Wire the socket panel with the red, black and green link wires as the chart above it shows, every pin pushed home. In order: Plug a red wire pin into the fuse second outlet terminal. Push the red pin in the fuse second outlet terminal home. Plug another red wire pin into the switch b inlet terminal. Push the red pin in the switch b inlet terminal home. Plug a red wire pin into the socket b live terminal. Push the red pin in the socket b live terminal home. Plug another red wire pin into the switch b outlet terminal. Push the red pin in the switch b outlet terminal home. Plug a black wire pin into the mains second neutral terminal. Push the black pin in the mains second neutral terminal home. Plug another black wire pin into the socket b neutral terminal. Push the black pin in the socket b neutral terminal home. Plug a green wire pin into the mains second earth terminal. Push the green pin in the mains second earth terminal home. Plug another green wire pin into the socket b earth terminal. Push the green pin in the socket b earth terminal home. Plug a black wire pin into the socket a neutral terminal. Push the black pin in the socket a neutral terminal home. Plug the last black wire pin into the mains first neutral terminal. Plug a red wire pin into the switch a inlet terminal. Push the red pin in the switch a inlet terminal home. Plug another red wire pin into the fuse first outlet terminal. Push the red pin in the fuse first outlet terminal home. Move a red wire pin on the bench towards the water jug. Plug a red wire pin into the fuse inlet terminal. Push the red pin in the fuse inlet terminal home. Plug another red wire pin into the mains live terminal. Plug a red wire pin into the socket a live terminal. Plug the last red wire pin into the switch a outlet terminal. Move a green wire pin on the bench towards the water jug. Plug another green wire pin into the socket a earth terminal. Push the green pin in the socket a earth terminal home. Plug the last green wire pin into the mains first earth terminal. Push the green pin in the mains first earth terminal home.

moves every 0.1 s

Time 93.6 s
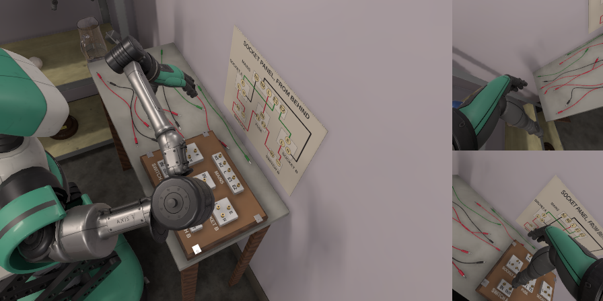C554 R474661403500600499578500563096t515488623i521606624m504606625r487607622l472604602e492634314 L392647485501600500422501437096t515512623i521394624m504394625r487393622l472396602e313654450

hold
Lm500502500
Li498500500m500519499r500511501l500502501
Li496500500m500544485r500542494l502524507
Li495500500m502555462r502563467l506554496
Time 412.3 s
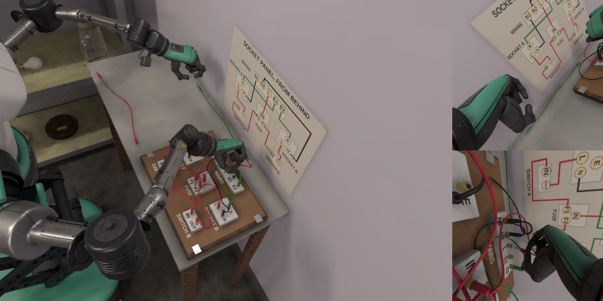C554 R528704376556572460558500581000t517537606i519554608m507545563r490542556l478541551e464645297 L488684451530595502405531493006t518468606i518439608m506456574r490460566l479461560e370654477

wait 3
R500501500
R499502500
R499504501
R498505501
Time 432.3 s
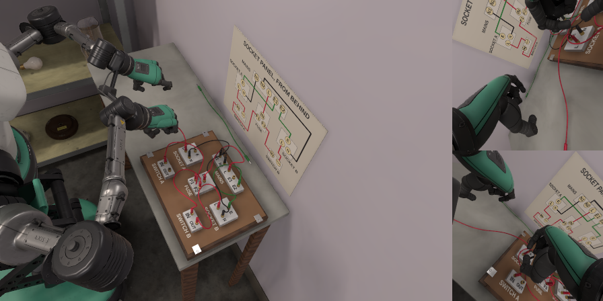C554 R468688396506600506573492568005t518532606i518562608m506543574r490540566l479539560e458636288 L456689441505594533401508493037t515489612i515417613m506456574r490460566l478461560e371666477

R466502542498503503500 L470501550491500502500
R466501542498503503500e503482556 L470500550491500502500
R466501542498503503500e498483557 L470500550491500502500
R469501538498503503500e495487551 L470501550491500502500
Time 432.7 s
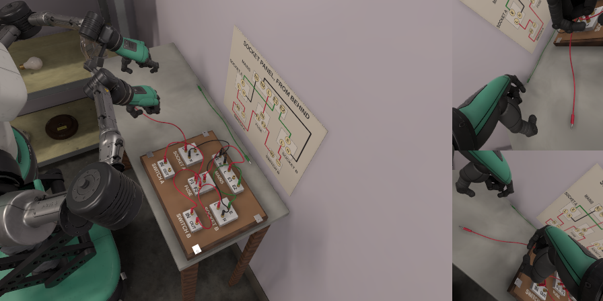C554 R453689413502600502576497565005t518532606i518562608m506543574r490540566l479539560e459628312 L443689461503598521400505492037t515489612i515417613m506456574r490460566l478461560e346668483

R474502532498503502500e494492544 L471500550490500502500
R481501523499502502500e495496531 L471501550490501502500
R488501515499501501500e496498520 L472500549491501502500
R494500507e498499509 L473501545492500502500
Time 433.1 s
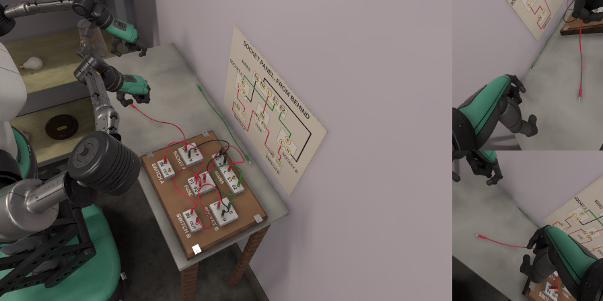C554 R446689422500600500578500563005t518532606i518562608m506543574r490540566l479539560e456626326 L430690481501600507400502493037t515489612i515417613m506456574r490460566l478461560e326667482

Re500500502 L476500540493500502500
L483500530494500501500
L489500519
L495500509499500501500
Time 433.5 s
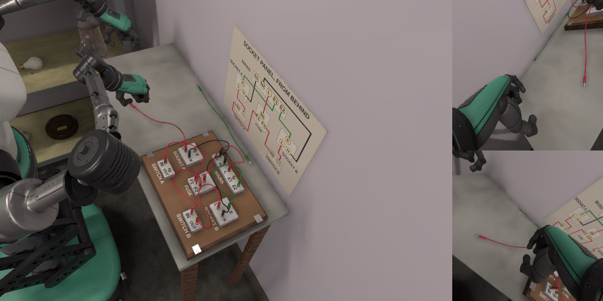C554 R445689422500600500578500563005t518532606i518562608m506543574r490540566l479539560e456626327 L423690492501600500400501493037t515489612i515417613m506456574r490460566l478461560e319665480

L498500503
hold
L500500499500500500500
R500500500 L499500501
R498504503500499501500 L495500508
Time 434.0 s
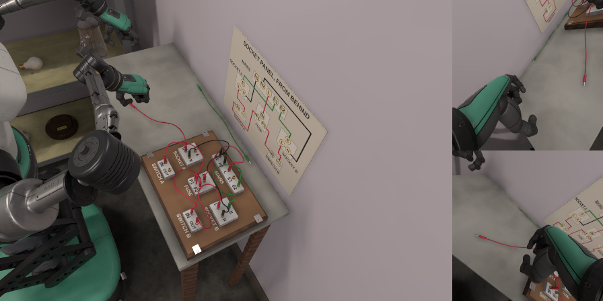C554 R445689422500600500578500563005t518532606i518562608m506543574r490540566l479539560e456626327 L423690492500600500400500493037t515489612i515417613m506456574r490460566l478461560e319665480

R496509507501498501500 L491499515
R494517514501497501500 L488499519
R492524521501496501500 L489500518
R489531526501494501500e500513527 L493500512
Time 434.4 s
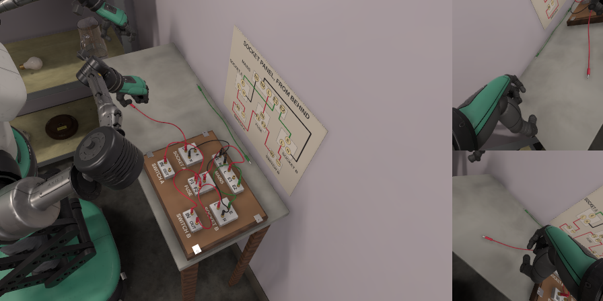C554 R443696428498600501575501566005t518532606i518562608m506543574r490540566l479539560e457629333 L418690499500600500400500493037t515489612i515417613m506456574r490460566l478461560e316665479

R487535529502493501500e498515530
R487536531502493501500e497518532
R487537530502493501500e497520530
R488533527503494501500
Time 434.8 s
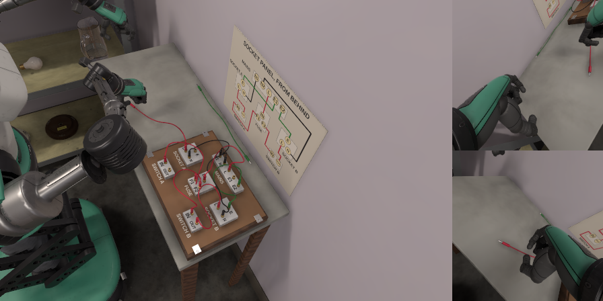C554 R438709439497600502569501573005t518532606i518562608m506543574r490540566l479539560e455636345 L418690500500600500400500493037t515489612i515417613m506456574r490460566l478461560e316665479

R490530522502495501500
R493522515502496501500
R496516509
R499510504
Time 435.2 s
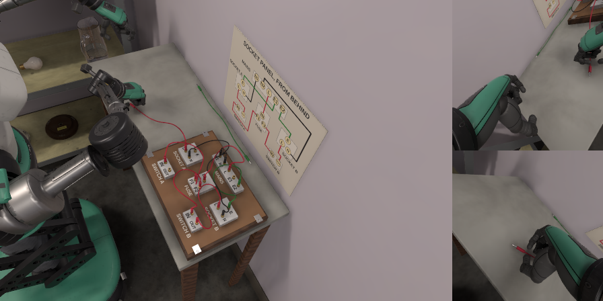C554 R434721447495600504564500577005t518532606i518562608m506543574r490540566l479539560e454643352 L418690500500600500400500493037t515489612i515417613m506456574r490460566l478461560e316665479

R499505501
R500502500
hold
hold
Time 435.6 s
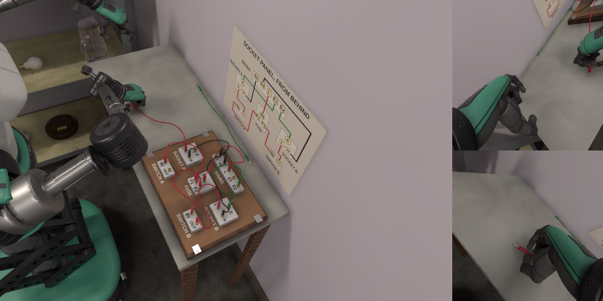C554 R434723447495600504564500577005t518532606i518562608m506543574r490540566l479539560e454644353 L418690500500600500400500493037t515489612i515417613m506456574r490460566l478461560e316665479

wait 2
R501501501
R502504502
R503507503500501499500
R504509504
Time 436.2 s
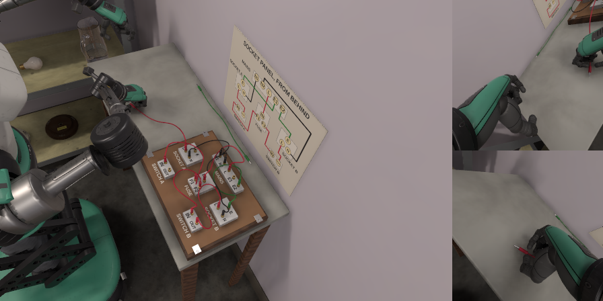C554 R435725449496600505564499577005t518532606i518562608m506543574r490540566l479539560e454645354 L418690500500600500400500493037t515489612i515417613m506456574r490460566l478461560e316665479

R503509504
R502507502
R501504501
R501503501
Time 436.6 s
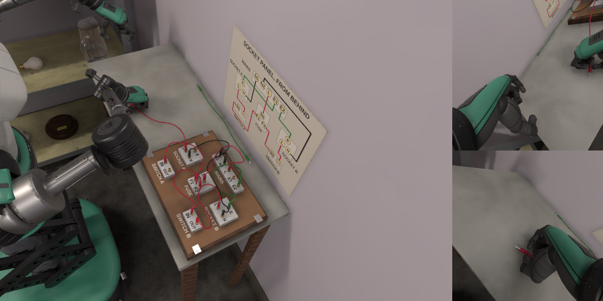C554 R436727450496600505564499576005t518532606i518561608m506543574r490540566l479539560e454647355 L418690500500600500400500493037t515489612i515417613m506456574r490460566l478461560e316665479

Re498498502
hold
hold
hold
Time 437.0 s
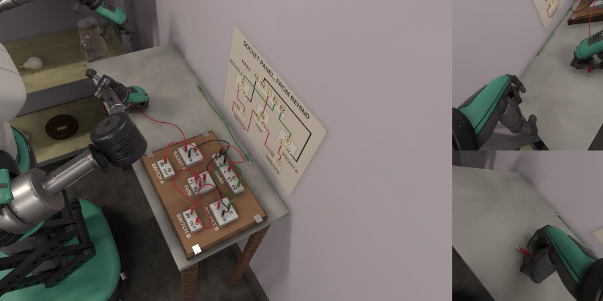C554 R436727450496600505564499576004t517533606i518561607m506543574r490540566l479539560e453647355 L418690500500600500400500493037t515489612i515417613m506456574r490460566l478461560e316665479

Rt500505501i500496501 L500500500
R500501500
Ri500495500
R500501499t500502500i501495500
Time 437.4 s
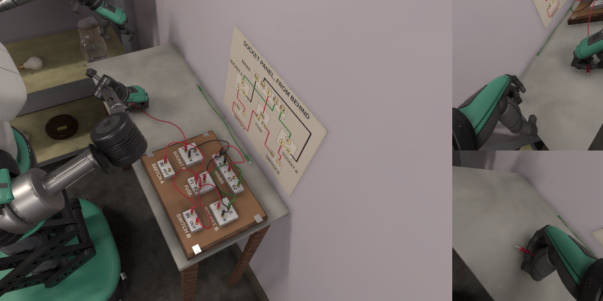C554 R436727450496600505564499576000t517537607i518557608m506543574r490540566l479539560e453647355 L418690500500600500400500493037t515489612i515417613m506456574r490460566l478461560e316665479

Ri501495500
Rt500498499i500499499r500500499
Rt500500498i500498498m500500498r500500498l500500498
Rm500500497r500500497l500500497
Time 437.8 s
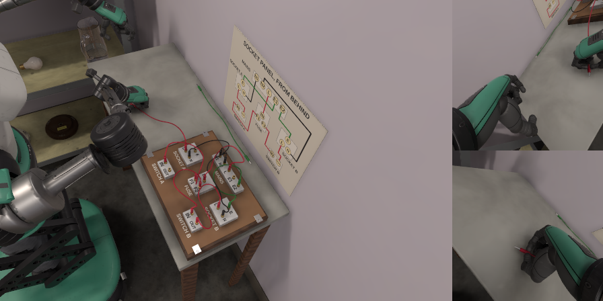C554 R436727450496600505564499576000t517536606i519555607m506543574r490540566l479539559e453647355 L418690500500600500400500493037t515489612i515417613m506456574r490460566l478461560e316665479

Rt501504499i501497499m500500497r500500497
Rt501503499m500500497r500500497l500500498
Rm500500497r500500497l500501498 L501500499t500497496i500504496
R499498500i500497499m500500497r500501498 L505501496500501499500t501491494i501509494
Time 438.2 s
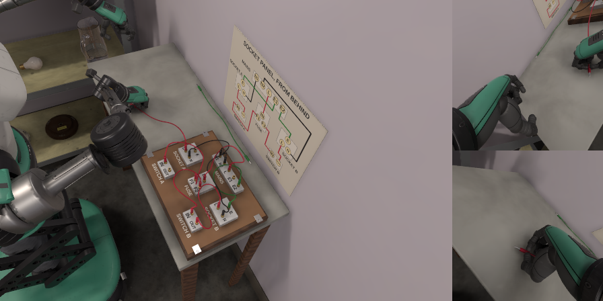C554 R436727450496600505564499576000t518537605i519555607m506543569r490540561l479540556e453647355 L418690500500600500400500493034t515487610i515420611m506456574r490460566l478461560e316665479

R500494499r500501498l500501498 L511503491499503497500t502488495i502512496
R502488496499501499500t500503499m500500498 L519505484498505495500t502489497i502510498
R505483490497501498500 L528507477498507493500t501489499i501510500
R509479482495502496500 L535510471497510491500i501505500
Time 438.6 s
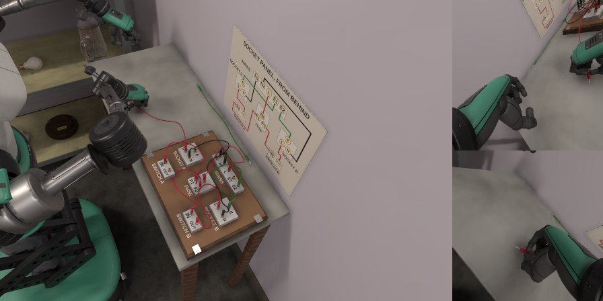C554 R437722447498600502565500576000t518537606i519555608m506544567r490541560l479540554e454644353 L428692492508600498400508501013t517473606i517433608m506456574r490460566l478461560e319666480

R514476474492503493500t501504498i501495498m500501498r499501498l500500499 L539511468497511490500i500505500
R518475466490503492500t501505498l500501498e498474483 L541511467497511490500t500496500i500505500
R520474461489503491500i501494497m500501498r500501498 L541511467497511489500t500504500i501504499e526509504
R521474459488504490500t500506498m500501498r500501498l500501498 L541511467496511489500t500503500i500502500
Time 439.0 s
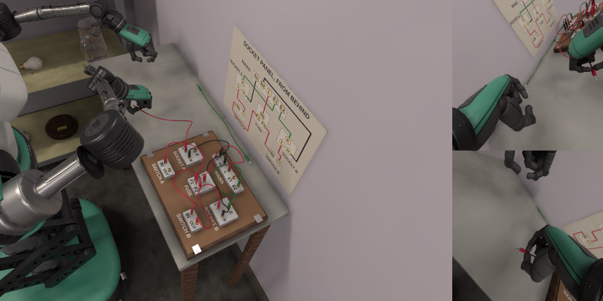C554 R446712432510599489569501573000t518537606i519554608m506545565r490542558l478541552e454634346 L446697479521597491404523517009t517471606i518438608m506456574r490460566l478461560e330671482

R521473459488504490500 L541510467497511489500t500498500i500501500
R521475459487504490500m500500498r500501498 L541512467497511490500t501496500
R522475459487504490500 L541511467497511489500t500498500
R522475459487504490500e493479478 L541511467497511489500t501497498i501505497m500500499r500500499l501500499
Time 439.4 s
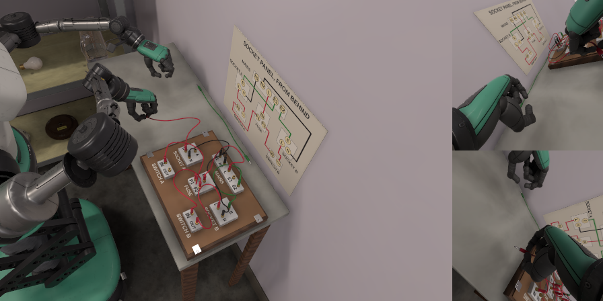C554 R456701415523593472573502568000t518538606i519554608m506545563r490543556l478542551e453626336 L464702466533593483413537531007t517469606i518438608m506456574r490460566l478461560e343677483

R521475459488504490500 L541511467497511489500t500499500i500501500m501500500r500500501l501500500
R521479458488504490500 L541511466497511489500t500499499i500502499r501500500e540519489
R523484456488504490500 L541511467497511490500t500500501i500498501m500500501r500500501
R524490455487504490500 L538510470497510491500
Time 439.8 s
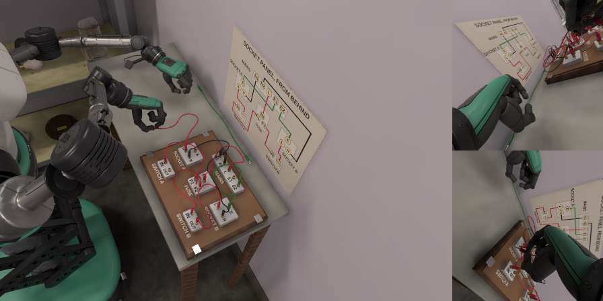C554 R466692397534583456577502564000t518538606i519554608m506545563r490543556l478542551e451619326 L482706452542586473425550543004t518467606i518439607m507457574r490460566l479461560e360685479

R525495454487504490500 L532509474497509491500
R524501455488504490500e506505480 L523506481498506493500
R522505457488504490500 L515503488499504496500
R518512464489504491500 L508501494500502498500
